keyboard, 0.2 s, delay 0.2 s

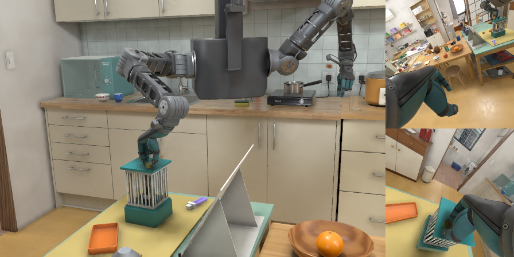R -155 417 1267, 0 100 1, -76 0 64, 10, tips 17 29 124, 16 64 125, 7 45 64, -10 42 57. L 702 313 1930, -17 98 1, 6 1 100, 23, tips 15 -20 124, 15 -73 125, 7 -43 74, -10 -40 66. Base. Camera 644, -1 23 97, 100 3 0

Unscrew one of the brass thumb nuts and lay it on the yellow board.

R> a1 q24 x10
